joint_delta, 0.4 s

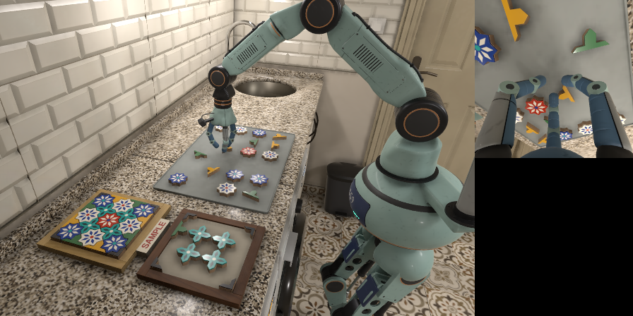R joints 21 41 87 2 48 54, 524 -205 54, 0 1 -100, 23 -97 -1, 30, tips 0 -23 147, 20 11 146, -20 11 147. Torso joints 316. Base. Camera 485 795 596, -1 -86 -51, -100 0 3

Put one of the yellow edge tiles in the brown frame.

R549519480500502450499t500500500i500500500m500500500 B500500500
